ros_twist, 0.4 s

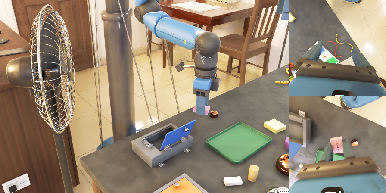R 299 -422 67, 1 1 -100, 18 98 1, 32. L 574 -35 301, 0 0 -100, 0 100 0, 94. Base. Camera 300 -1257 571, -20 85 -49, 98 22 -2

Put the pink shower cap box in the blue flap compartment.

right_twist: {linear: {x: -0.135, y: -0.190, z: -0.002}, angular: {x: 0.01, y: 0.01, z: -0.58}}
right_gripper: {position: 0.022}
left_twist: {linear: {x: 0.000, y: 0.000, z: 0.000}, angular: {x: 0.00, y: 0.00, z: 0.00}}
left_gripper: {position: 0.094}
cmd_vel: {linear: {x: 0.000, y: 0.000}, angular: {z: 0.000}}
